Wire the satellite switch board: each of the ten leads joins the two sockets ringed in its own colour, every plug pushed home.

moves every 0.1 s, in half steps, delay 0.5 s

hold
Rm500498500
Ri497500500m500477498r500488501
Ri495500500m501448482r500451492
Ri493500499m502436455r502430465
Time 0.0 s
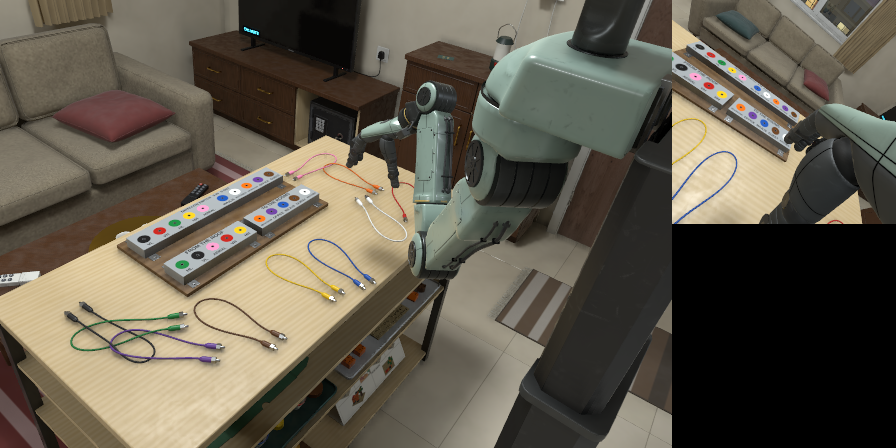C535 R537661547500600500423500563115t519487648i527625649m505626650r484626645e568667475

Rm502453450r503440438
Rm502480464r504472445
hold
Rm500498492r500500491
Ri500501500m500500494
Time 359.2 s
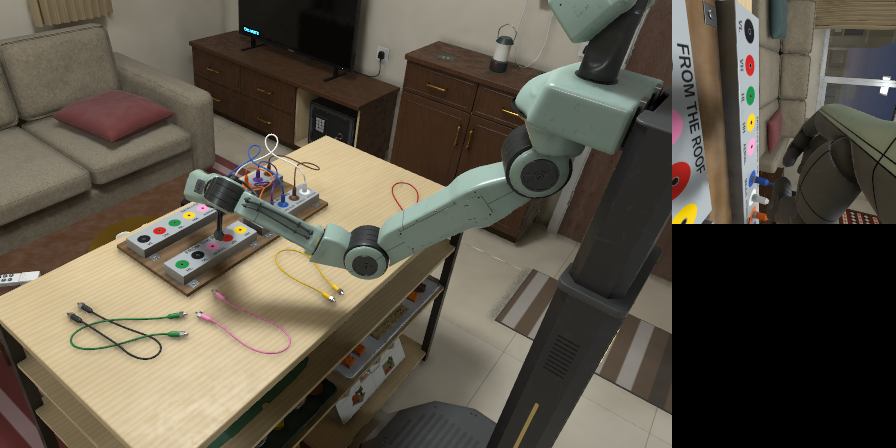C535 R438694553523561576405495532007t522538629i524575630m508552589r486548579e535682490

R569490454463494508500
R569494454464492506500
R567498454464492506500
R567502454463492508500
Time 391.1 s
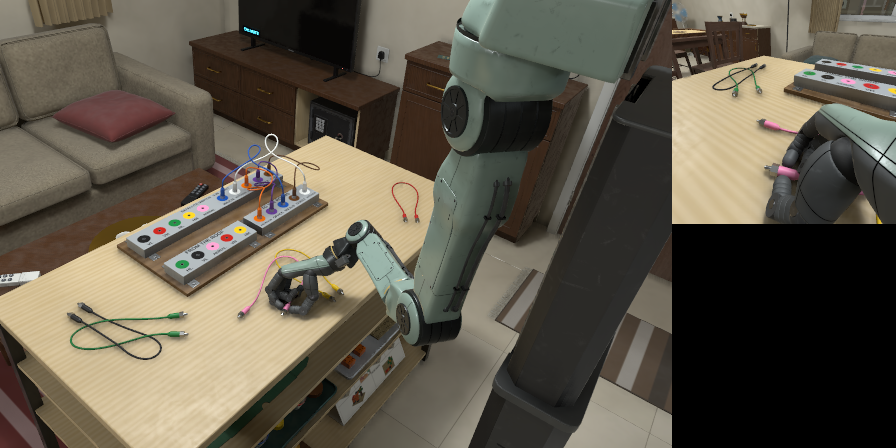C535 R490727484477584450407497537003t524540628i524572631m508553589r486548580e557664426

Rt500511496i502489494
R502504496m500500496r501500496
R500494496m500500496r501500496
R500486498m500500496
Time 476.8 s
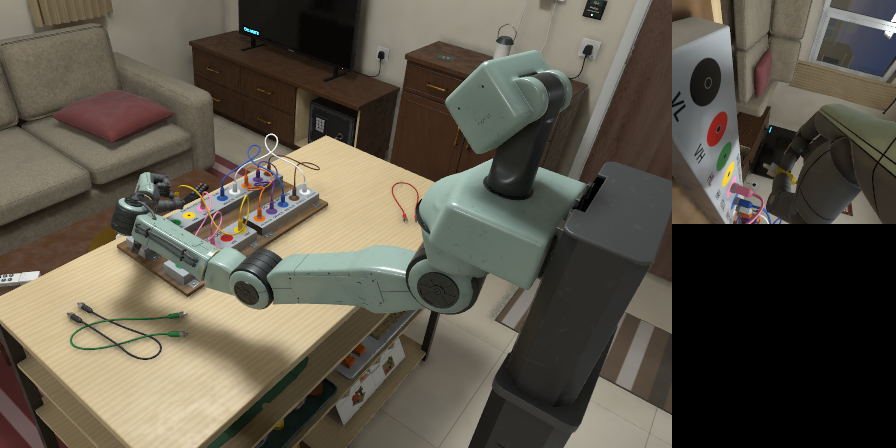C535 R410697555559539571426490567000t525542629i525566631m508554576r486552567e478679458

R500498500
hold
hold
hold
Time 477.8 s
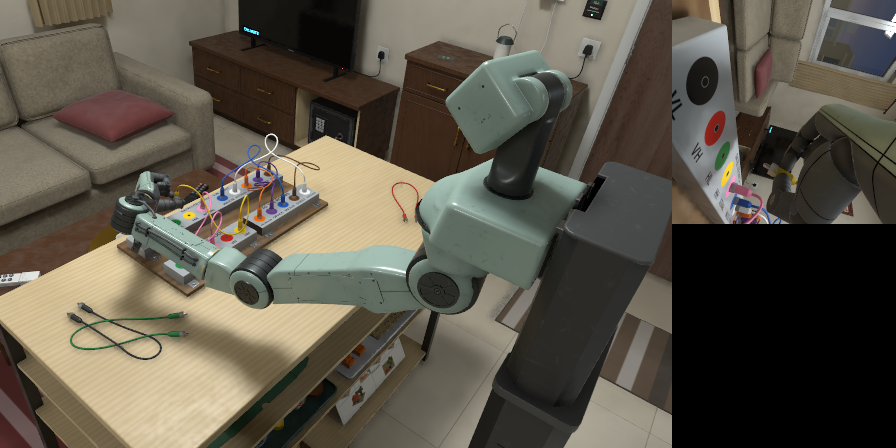C535 R410697555559539571426491567000t524542629i525566631m508554575r486552567e478679458

R513514515t500505498i501495497
R507512510
R504510504
R502508500
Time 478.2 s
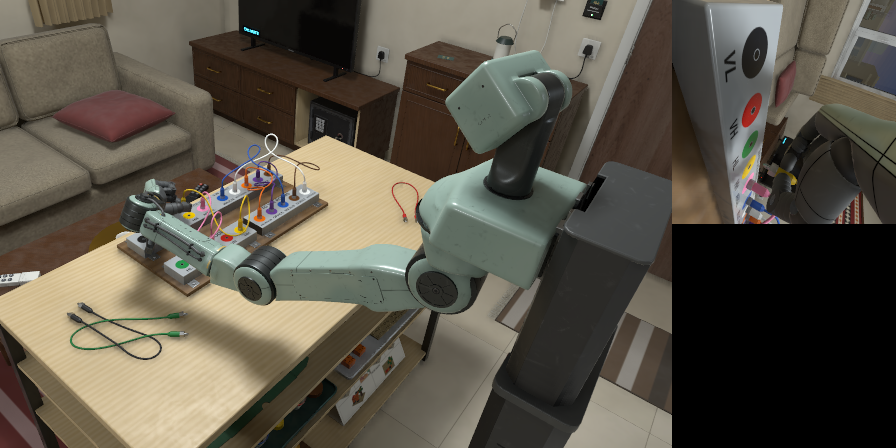C535 R414704560561538570422509562000t524542629i525566631m508554575r486552567e479679461

R500508500
R500508500
R500506500
R500506498
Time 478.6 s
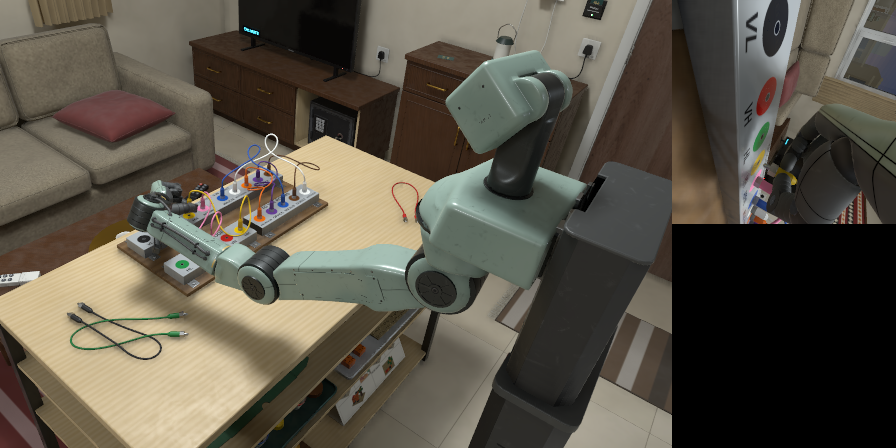C535 R416707563560538570422510562000t524542629i525566631m508554576r486552567e481680463

Ri501494497
R500504500t501507497i501493496
Rt501508496i501492495
Rt502509496i502491495
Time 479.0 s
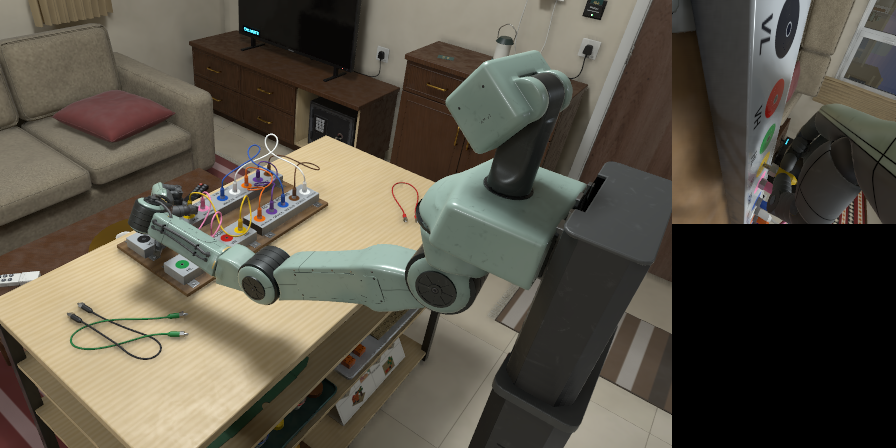C535 R416708563560538570422510562000t524542629i525566631m508554576r486552567e481681463

Rt502512494i502488493r500500501
R500504500t503517491i504484490
R500506500
R498510496t503518491i504483490
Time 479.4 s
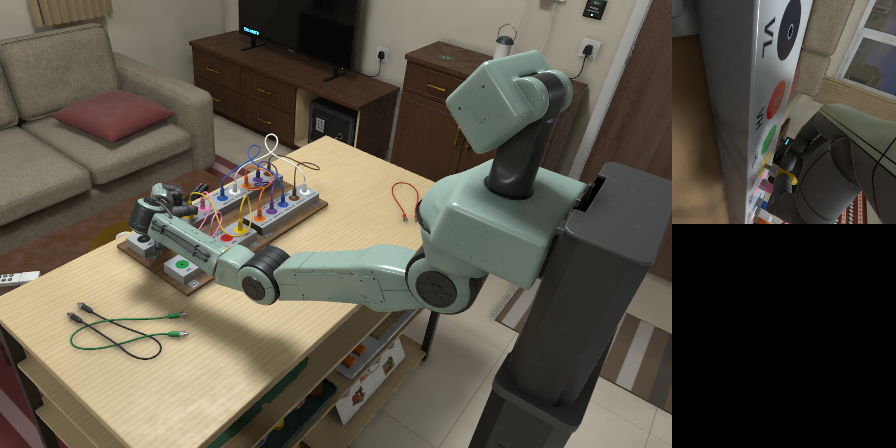C535 R416709562560538570422510562000t524542629i525567631m508554576r486552567e481681463

R498514494
R498514496i504483489
hold
hold
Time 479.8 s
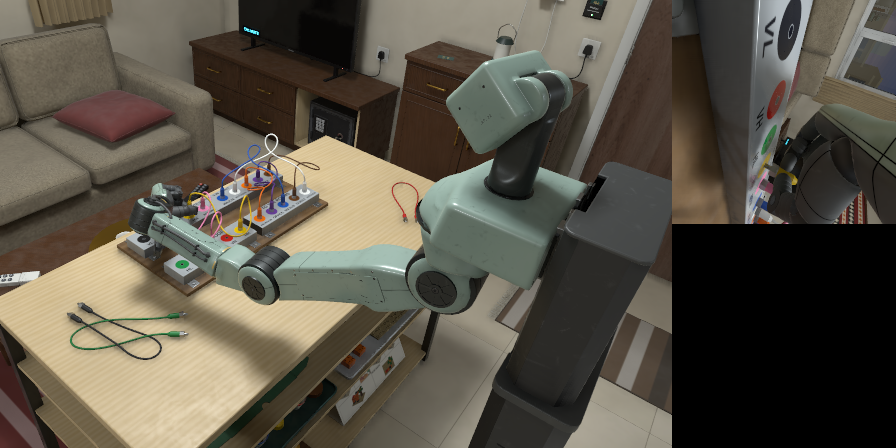C535 R416709562560538570422510562000t524542629i525566631m508554576r486552568e481681463

hold
R502512498t503521488i504480486
R504518498i505480486
R504522498
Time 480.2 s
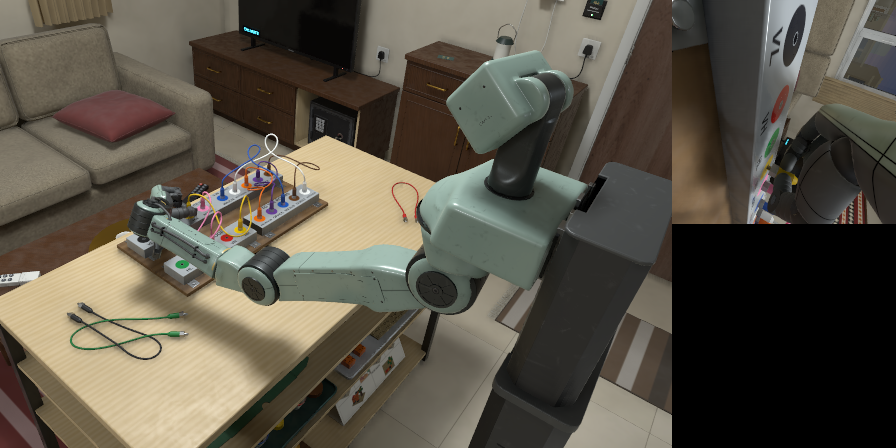C535 R416710562560538570422509562000t524542629i525566631m508554576r486552568e481681463

R504526498t504521488
R504530498r500500499
R506532498t503521488
R506534498
R506538498
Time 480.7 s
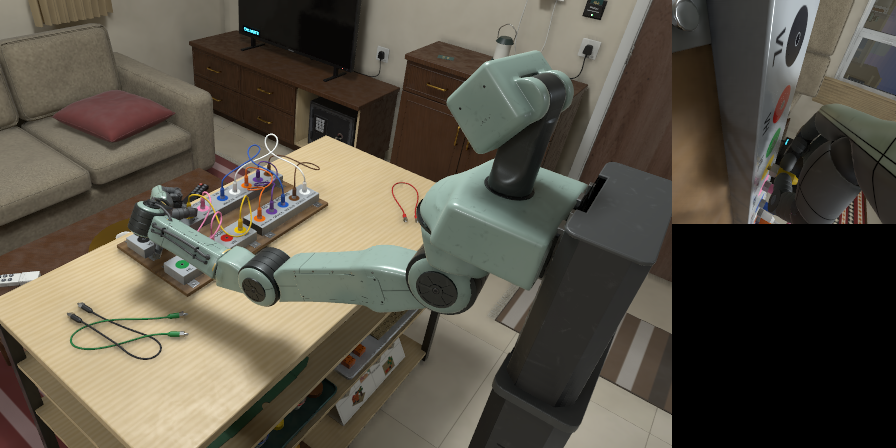C535 R416710562560538570422509562000t523543629i525566631m508554576r486552568e481681463

R506540498
R506538498
R504528500
R504520500
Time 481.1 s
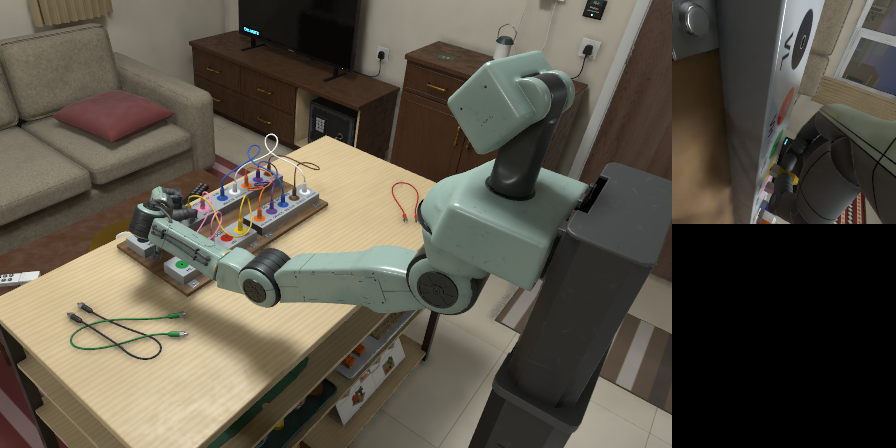C535 R416711561560538571422508562000t523543629i525567631m508554576r486552567e481682463

R504518500
hold
hold
R502508498t502517490i504482488
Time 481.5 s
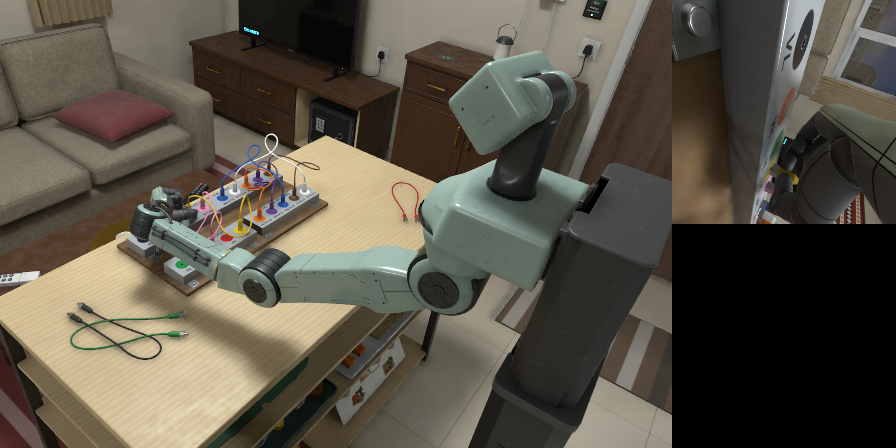C535 R416711561560538571422507562000t523543629i524567631m508554576r486552567e481682463

R502500498t501513493i503486492m500500499
R502494498t500509495i502490494
R502488498t500507496i502492495
R502482498t500505497i502493496
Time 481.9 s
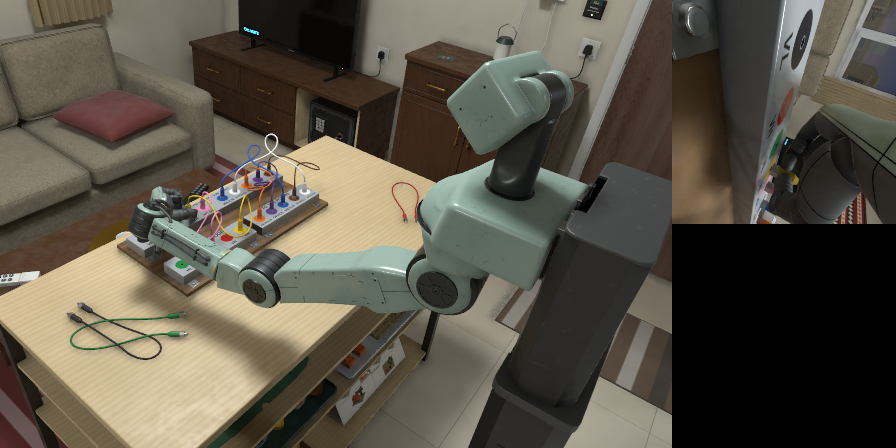C535 R416711561560538570422508562000t523543629i524567631m508554576r486552567e481682463

R502478498t499504498i501494497
Rm500500501
Rt498503498i500495497m500500502r500499501
R502492500m500499503r500499502
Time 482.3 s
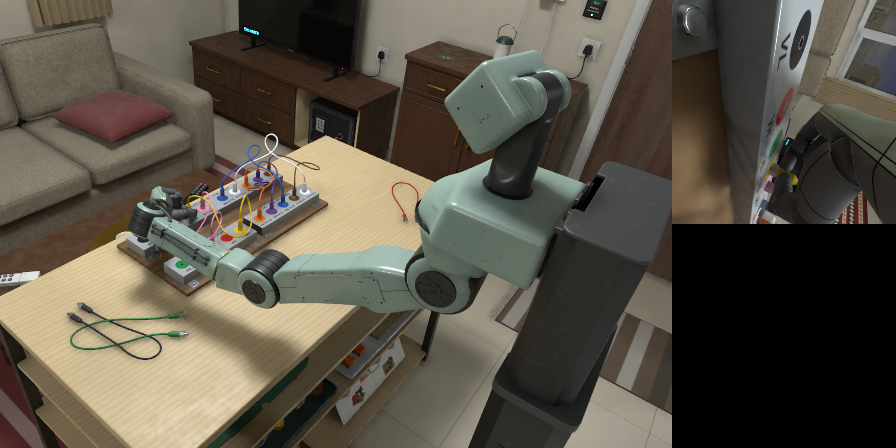C535 R416710561560538570422510562000t523543629i524567632m508554575r486552567e481682462

Rm500499503r500499503
Rt499502499i501496498m500499503r500499503
R504494500506500506500m500500503r500499503
R504492500511500513500m500500503
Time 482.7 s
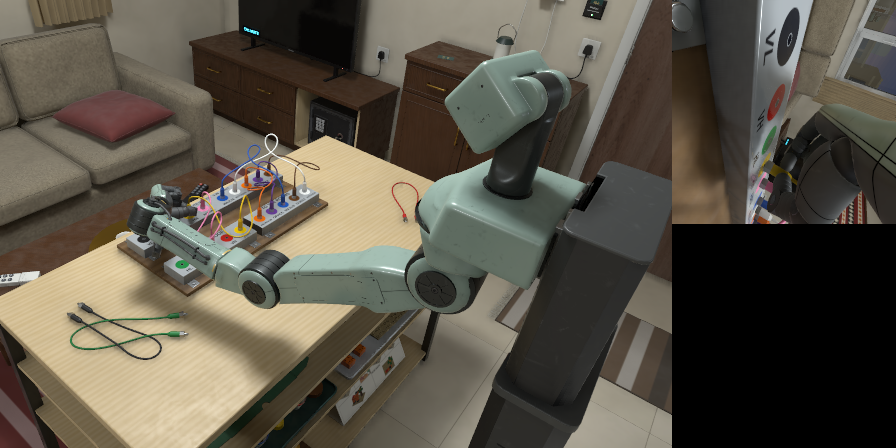C535 R416708561560538570422510562000t524542629i524567632m508554575r486552567e481682462

R506496500513498515500r500499502
R506496502513498513500m500500502
R506500502508500508500i500498499r500500502
hold
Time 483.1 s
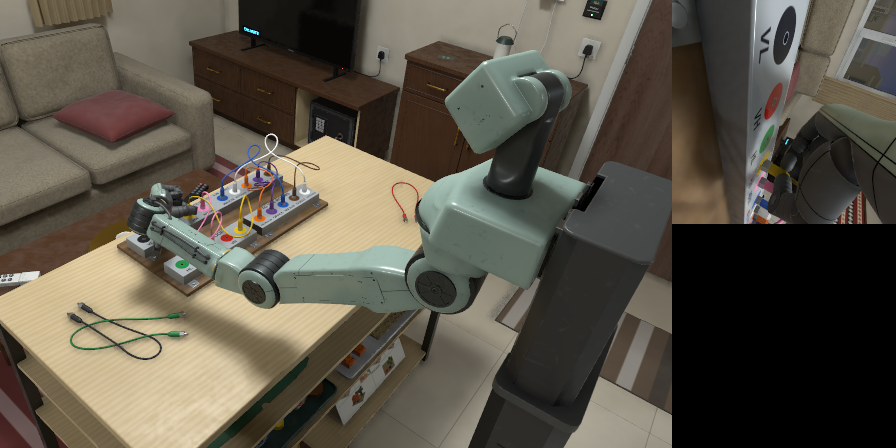C535 R416708561560538570422509562000t523542629i525567631m508553579r486550570e481682462

R502502500
hold
Rt500504498i501496498m500499501
Rt501510495i502491495
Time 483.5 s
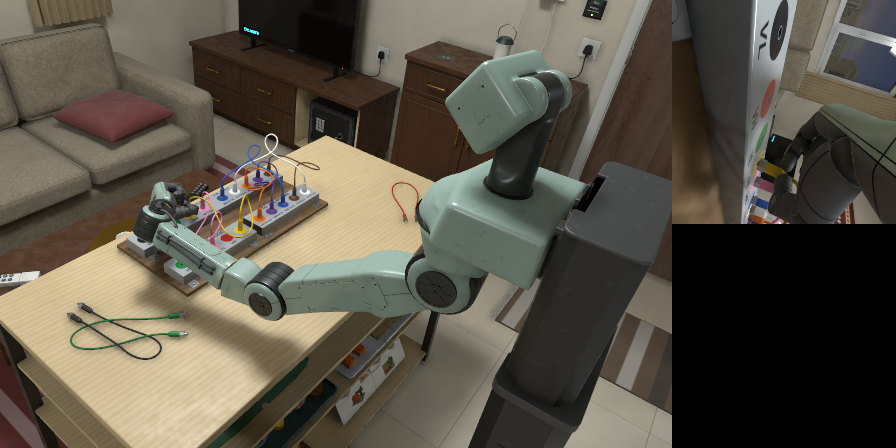C535 R417706561556537574421495562000t523542629i525566631m508553582r486549573e485689460

Rt502516491i503484491m500500499r500500499
R502506500t503521488i504480487m500500497r500501497
R502510500m500500496
R502514500t503522488i504479486m500500496r500501497
R502518500r500501497
R504522500m500501497r500501497
R504526500
R504530500
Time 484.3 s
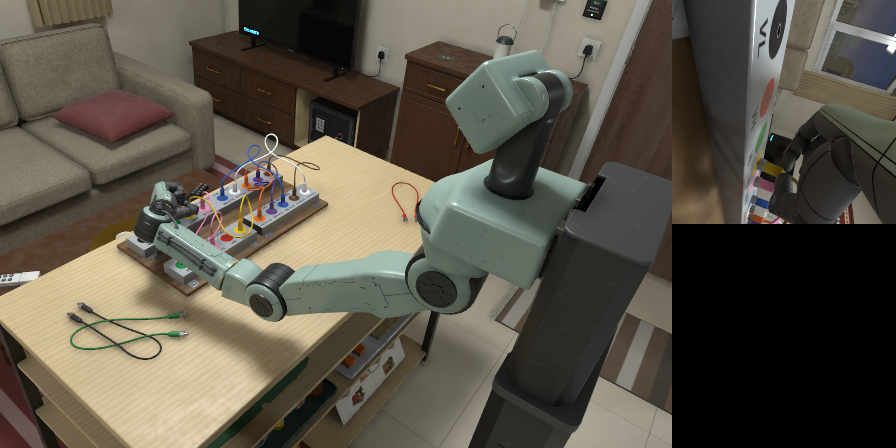C535 R417706561556537574422494562000t523543628i525566631m508553582r486550573e485689460

R504534500
hold
hold
R504524502
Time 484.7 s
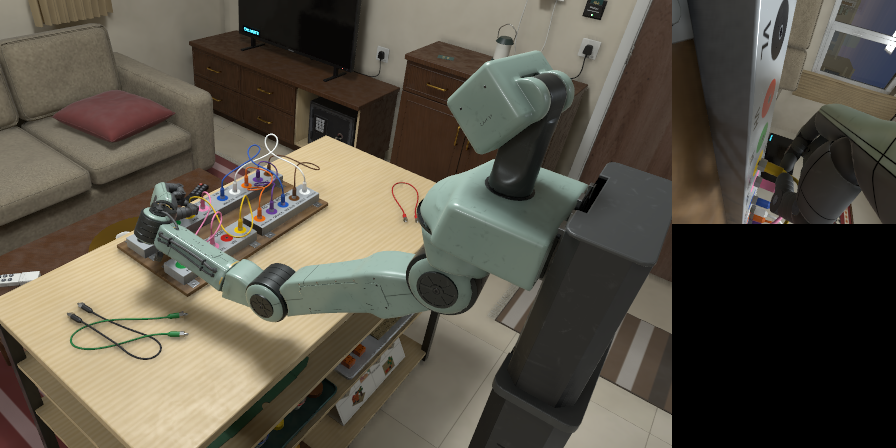C535 R417707561555537575422493562000t521544628i524567632m508553577r486552569e485689460

R504516502
hold
R504516502
hold
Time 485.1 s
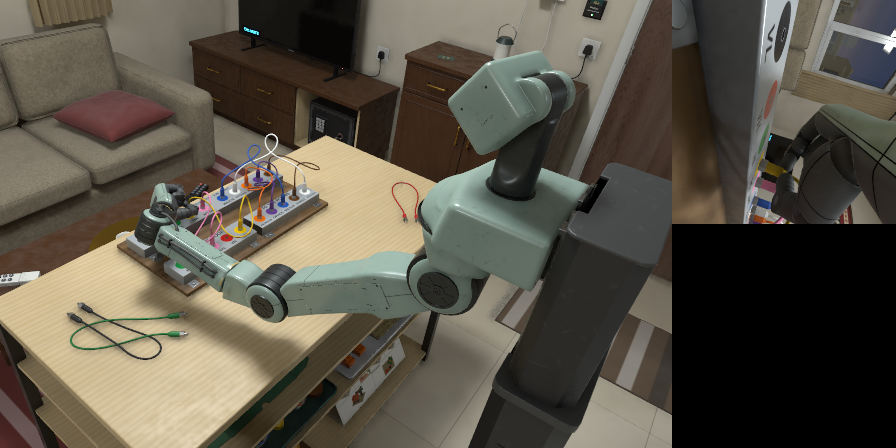C535 R417707561555537575421493561000t521544628i524567632m508553576r486552568e485689460

hold
R502506500t504517490i504482488m500501499r500500499
R502500498t503513493i503485491
R502496498t502509495i502489494
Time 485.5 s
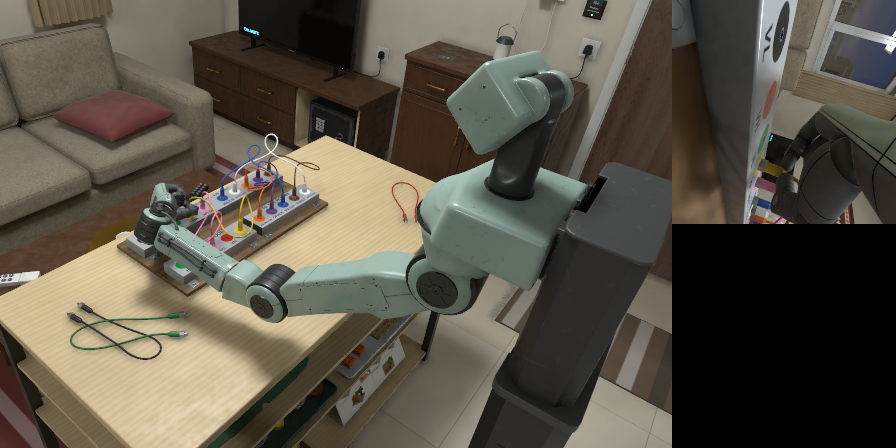C535 R417707561555538574421493562000t521544629i524567632m508553576r486552568e485690460

R502496498t501507496i501491495
R502496498t501505497i501493496
R502494498t500504498i501494497
Rt500503498i501495497m500500501r500500501
Ri501495498
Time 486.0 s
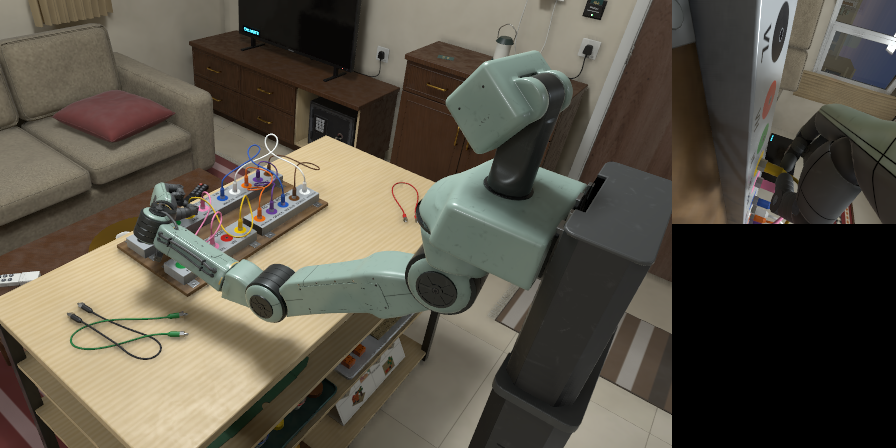C535 R417707561556538574422494562000t522544629i525567632m508554575r486552567e485690460

Rt500502498i501496498m500499503r500499502
Rt499502499m500499503r500499503
Rm500499503r500499503
R502498498m500499503r500499503
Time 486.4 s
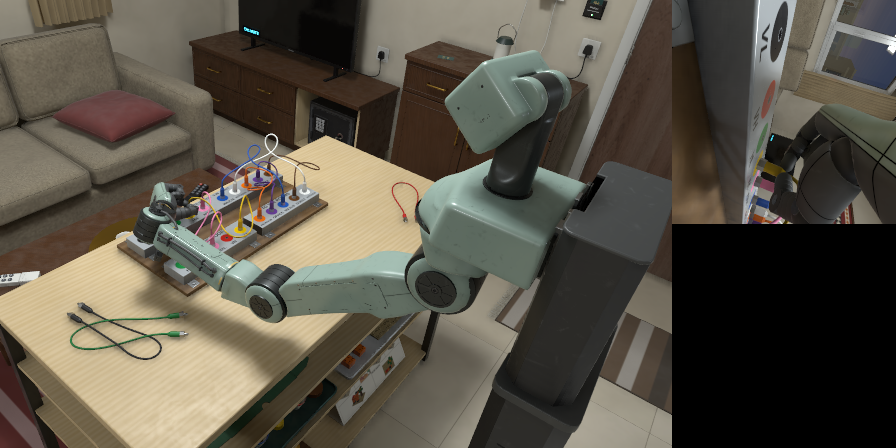C535 R417706561556537574422495562000t523544629i525567631m508554576r486552567e485690460

Rt500501500i500497499
R502500498i500499500m500500499r500500499
Rt500499500i500501500
hold
Rt500498500
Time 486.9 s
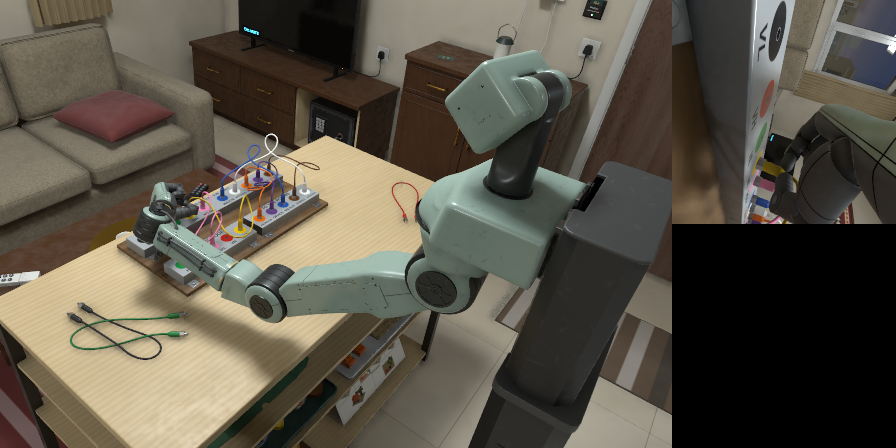C535 R417706561556537574422494562000t522544628i525567632m508553579r486551570e485690460

Rt500498500i500501500
Rt501496500i500503500
Rt500495500i499507499m500500503r500499503
Rt500497500i499507499m500500507r500499506
Rt500499500i499503499m500500507r500499507
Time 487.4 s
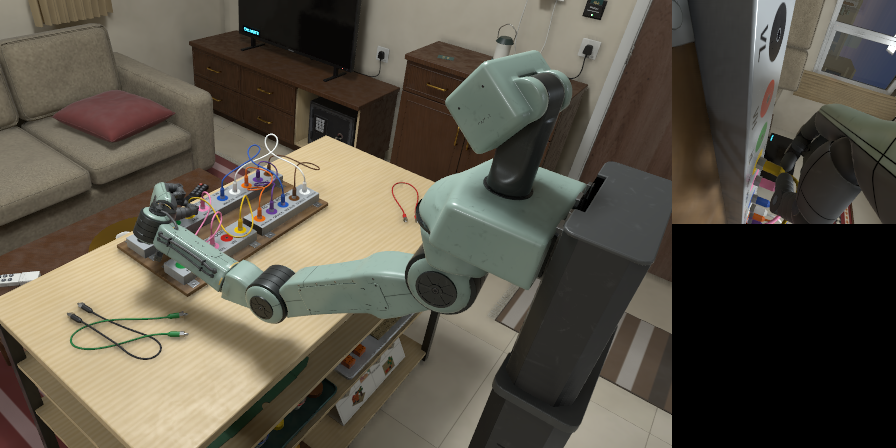C535 R417706560556537574422494562000t522543628i525568632m508553579r486550570e486690460

R498498496m500500507r500499506
R487494483t501497500i500502500
R476488471t500497500
R466480458m500500501r500500501
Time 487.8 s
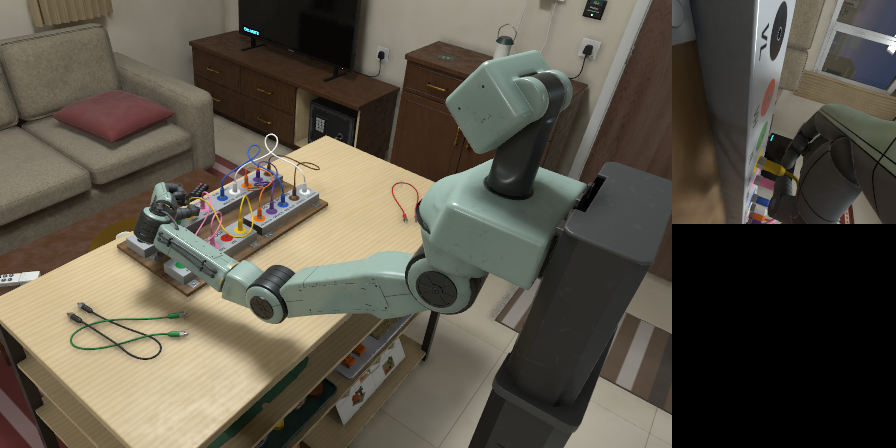C535 R417706560556537574422495562005t522539628i524573631m508553580r486550572e486690460

R461474450
R453464439
R450456429
R455458417494500504500
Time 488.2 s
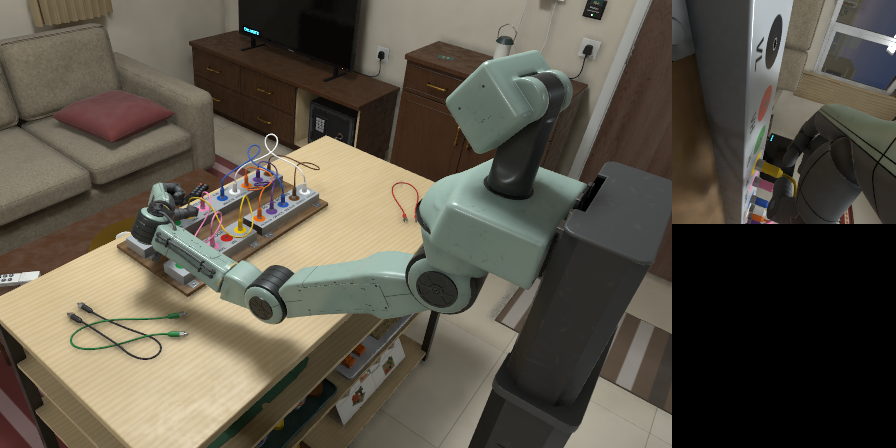C535 R415705558556537574421494562008t522537628i524576631m508553588r486548579e485690459

R461460412485500509500
R467464410479498513500
R471468408475496515500
R473474406471492516500
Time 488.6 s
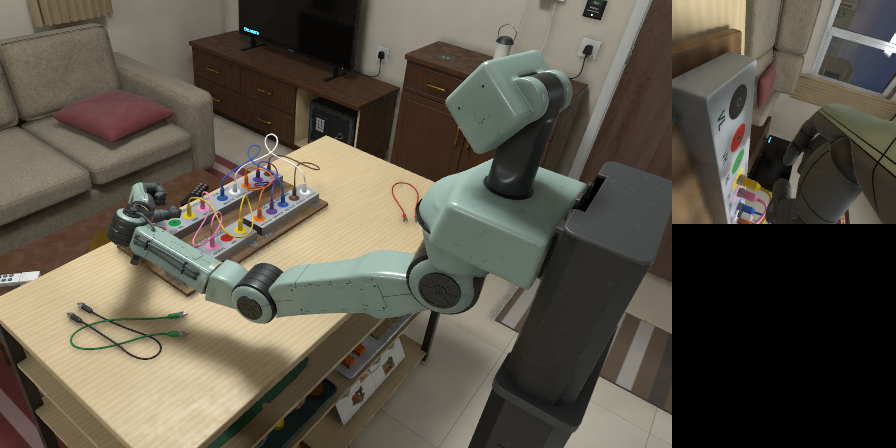C535 R406698546556537574421494562010t522536628i524578631m508553589r486548579e479685454

R475480406469490516500
R477492409469488516500
R477502413471488516500
R479516417471486516500
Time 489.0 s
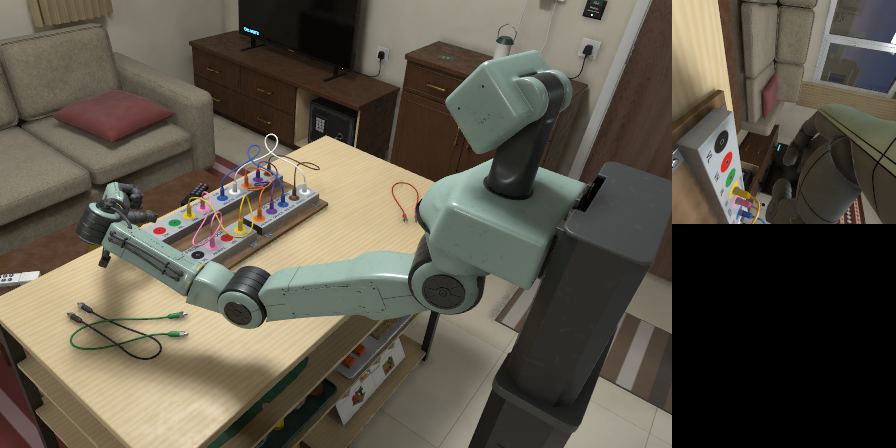C535 R398691526551550570421496561010t522536628i524578631m508553589r486548579e474681446

R480526421471486516500
R480538423469486516500
R478544425469486518500
R480552427469486516500
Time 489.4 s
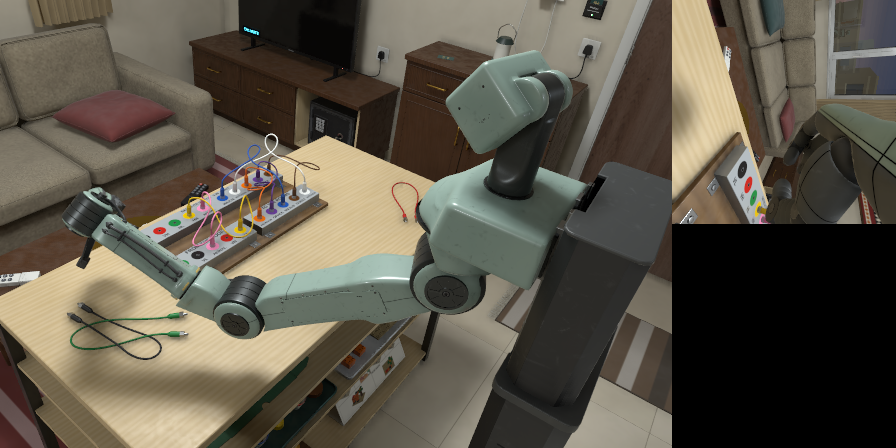C535 R391688505538570561416498554010t522536628i524578631m508553589r486548579e473682440

R480558427469486516500
R480560427471486516500
R482556429471486516500
R485544443475490515500
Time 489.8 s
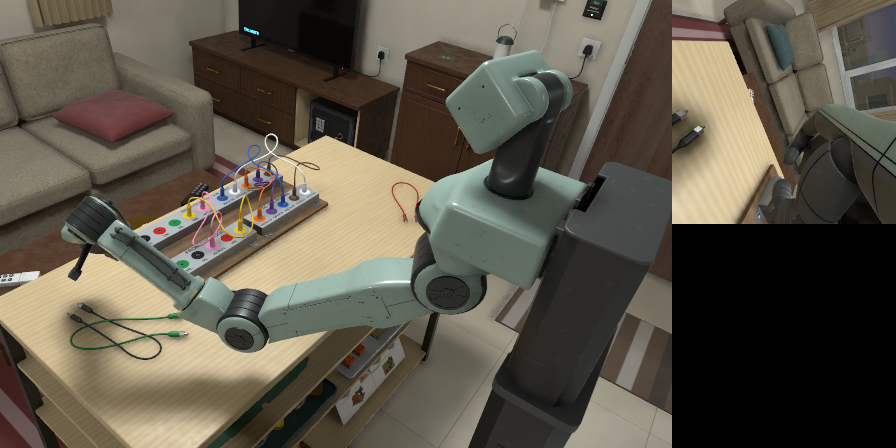C535 R386695486522585547411498545010t522536628i524578631m508553589r486548579e475686436

R490532459481494509500
R495518480490496505500
hold
hold
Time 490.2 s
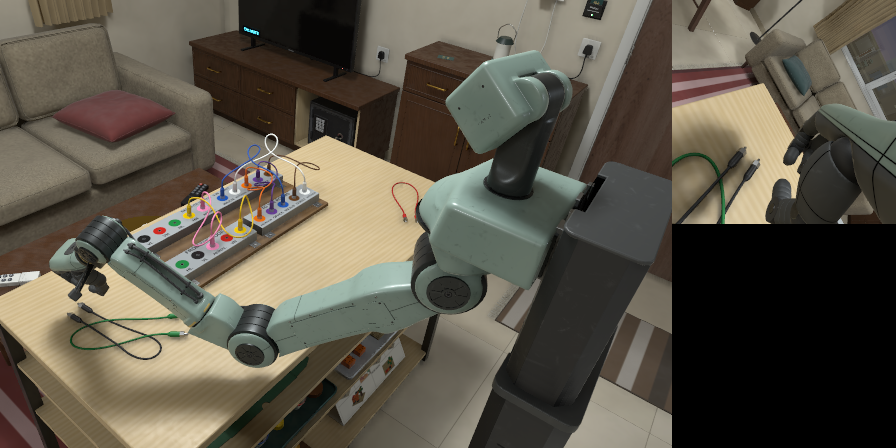C535 R381708469507595529407496536010t522536628i524578631m508553589r486548579e480694434

hold
hold
R500502500
hold
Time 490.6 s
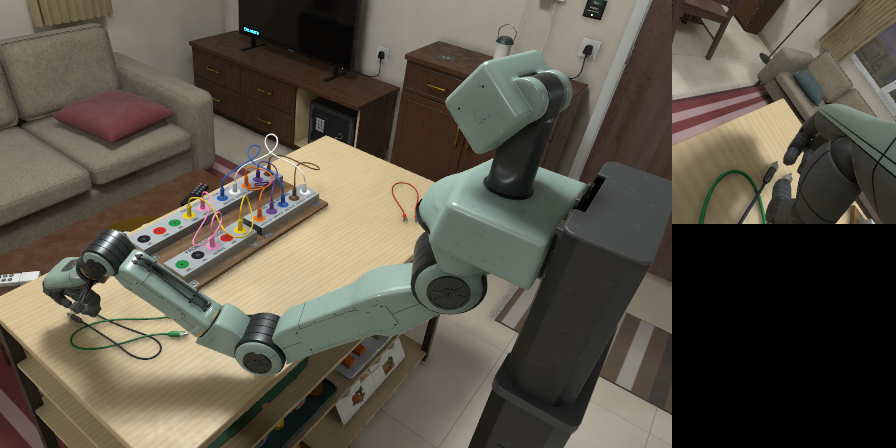C535 R378713461500598518405494532010t522536628i524578631m508553589r486548579e483699433

R500502502
hold
hold
hold
R499518490
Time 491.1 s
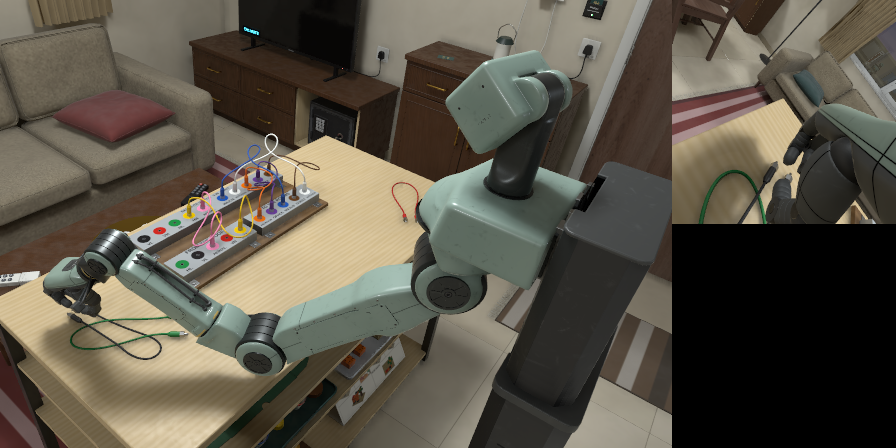C535 R378714461500598518405494532010t522536628i524578631m508553589r486548579e484699433

R495534482
R493542478
R493542480
R497534488500498500500
R498526494
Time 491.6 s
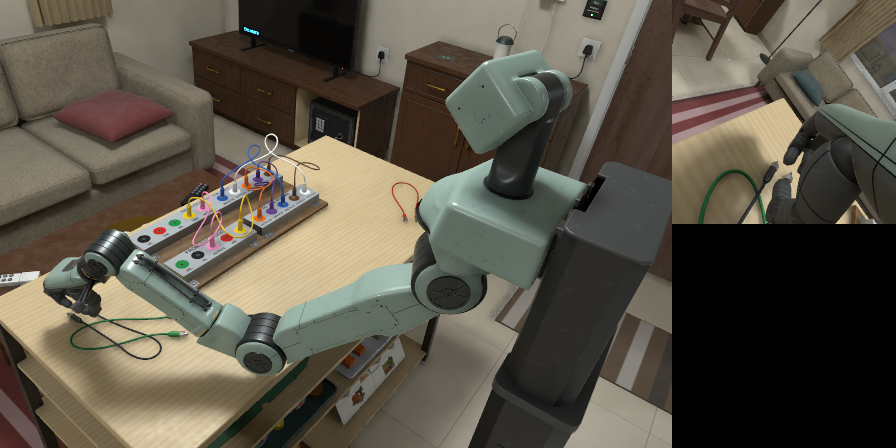C535 R378714462500598518405494532010t522536628i524578631m508553589r486548579e484699433

R500522496500500500500
R500520498
R500510500
hold
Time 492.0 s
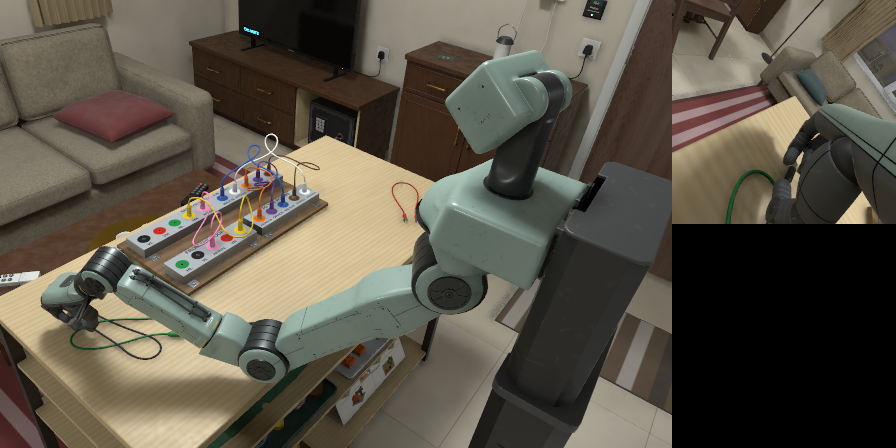C535 R377722457500598518405494532010t522536628i524578631m508553589r486548579e485701430

R500508500
Rt500503501i500497500
Rt500504501i500495501
hold
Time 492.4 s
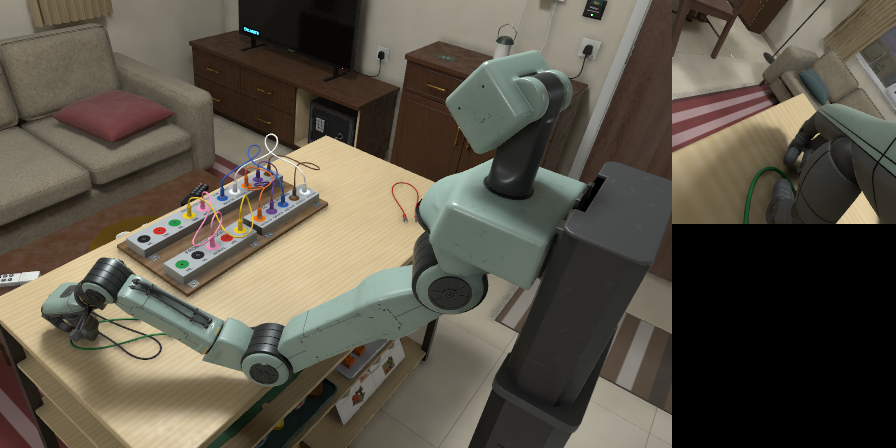C535 R377727456500598518405494531010t522536628i524577630m508553589r486548579e487703430

Ri501495500
Ri501495500
Rt501501500i501495500
Rt500502500i500496500
Rt501503501i500496501
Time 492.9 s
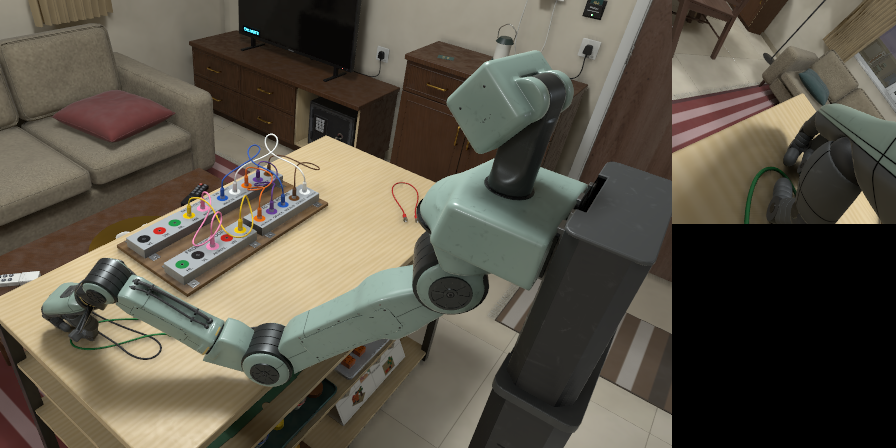C535 R377727456499598518405494531007t521538628i524575630m508553589r486548579e487703430

Rt500504501i500496501
Ri500496501
Rt500504500i500496500
Rt500504500
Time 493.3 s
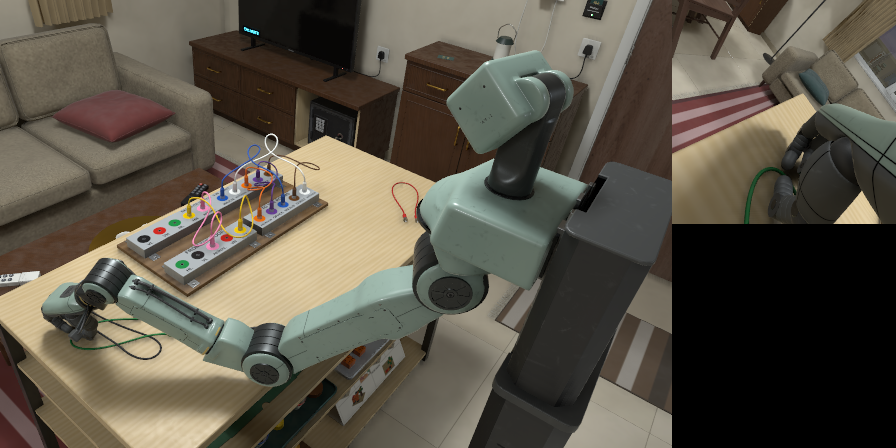C535 R377727456499598518405494531002t522540628i525569630m508553589r486548579e487703430

Rt500504500i500497500
Rt500504500i500496500
Rt501505500
Rt501502499i500498500
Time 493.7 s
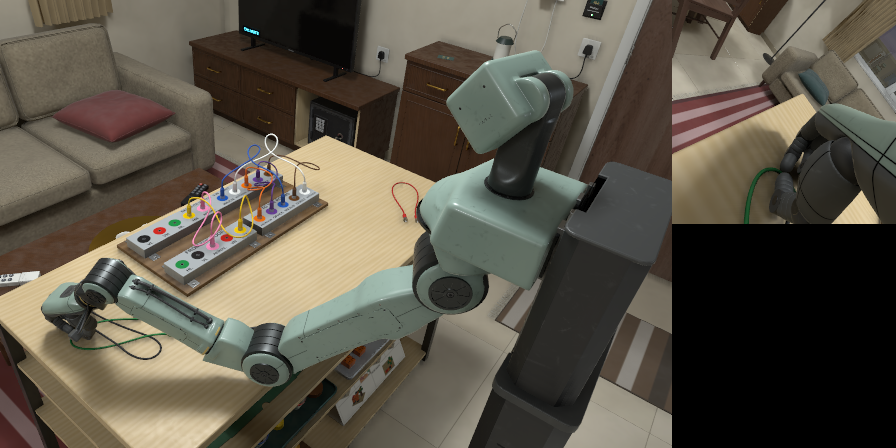C535 R377727456499598518405493531000t522544629i525565630m508553589r486548579e487703430

Rt501505497i501496498m500500498r500500498
Rt501507496i501494497m500500496r500500496
R502506500i501494497
R502498500m500500496r500500496
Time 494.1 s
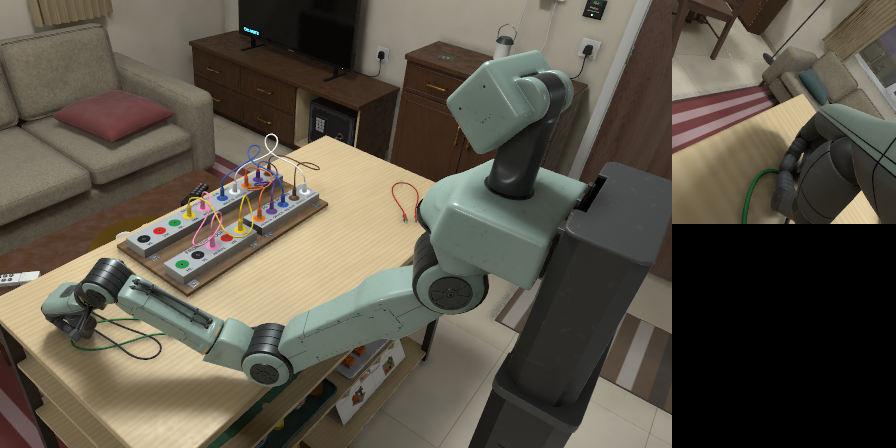C535 R377727456499598518405493531000t522546629i525563630m508553589r486548579e487703430

R502490502m500500496r500500497
R500480502m500500496r500501497
R500470500i501495497m500500496r500501497
R500468500t501504497i501496498m500500496r500501497
R500478500t501504498i501497499m500501497
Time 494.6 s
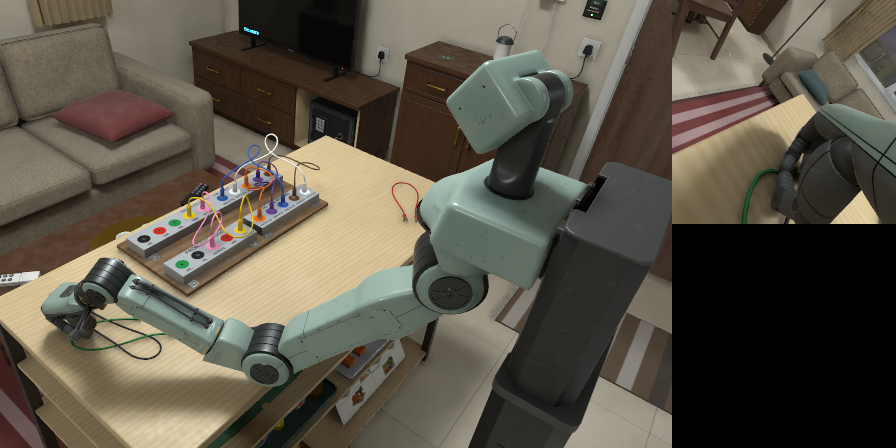C535 R377727456499598518405494531000t522547629i525563631m508553586r486549576e487703430

Rm500501500r500501499
R500498500m500500501r500501501
Rm500499502r500500501
hold
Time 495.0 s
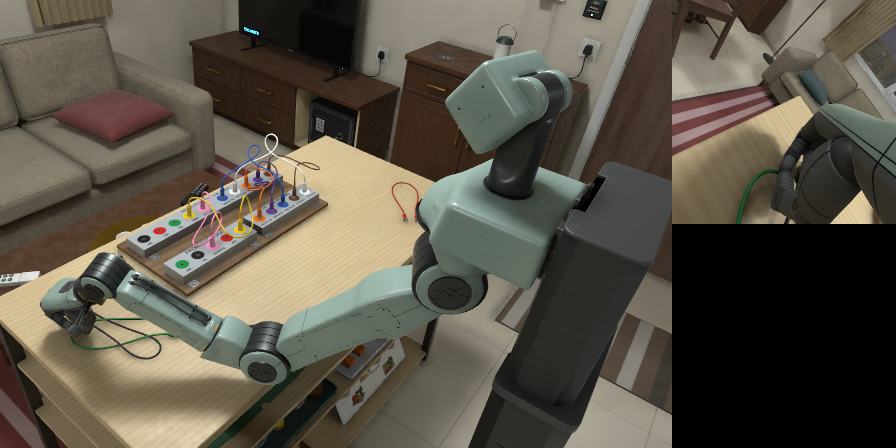C535 R377723456500598518405494531000t522547629i525563631m509553581r486549572e486701430

hold
hold
hold
R504490500494500502500
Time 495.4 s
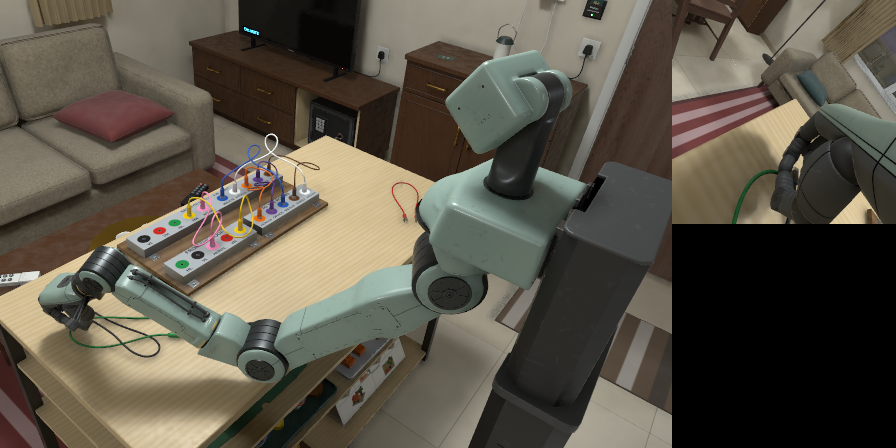C535 R377720456500598518405494531000t522546630i526563631m509554579r486550570e485700430

R508478500488500505500
R514464503480502507500
R516456503471502508500r500500501
R516452505467502510500i500497498
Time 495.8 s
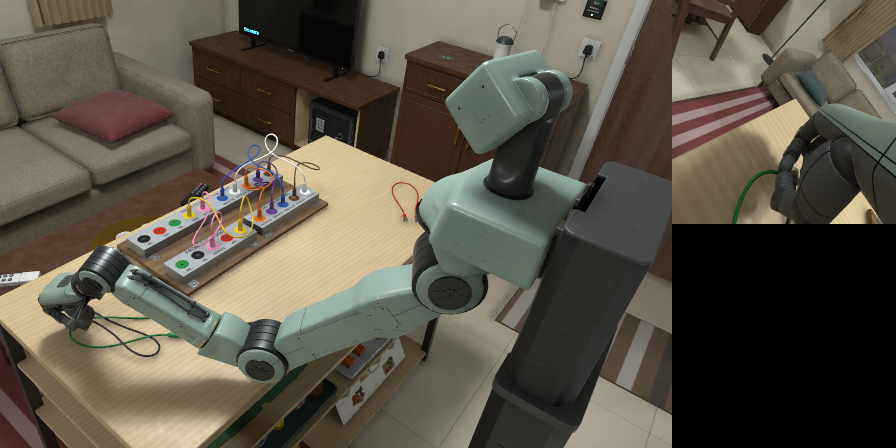C535 R377720456500598518405494531000t522546630i526563631m509553580r486550571e485700430

R518452505467502510500t501505497i500496498r500500499
R518452503469500508500t501506497m500501499
R516452503469500508500i501495497m500501497r500501497
R516452503467502510500t501507496
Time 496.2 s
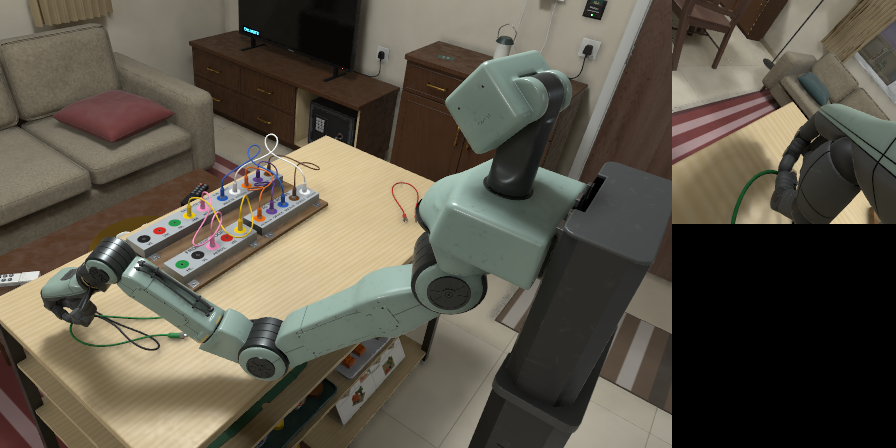C535 R378716456497599510406494532000t522546630i526563631m509553580r486550571e485701432

R518454503467502510500i501494497m500501497r500501498
R516454503469502510500
R516456503471502508500r500501499
R512466503476500507500t501506497i501496498
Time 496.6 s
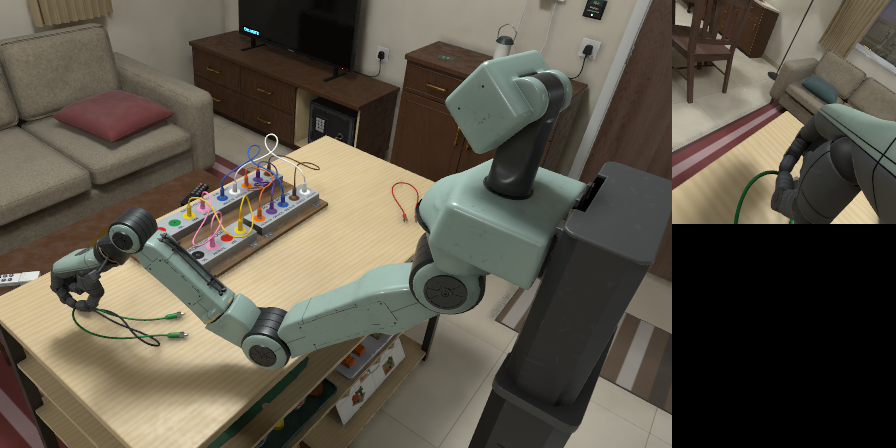C535 R382705456489598486406494535000t522546630i525563631m509553580r486550571e486700439

R508476500482500505500i501495497
R504488500t501505497i501497498
Rt501504498m500499502r500499502
R500500500m500499503
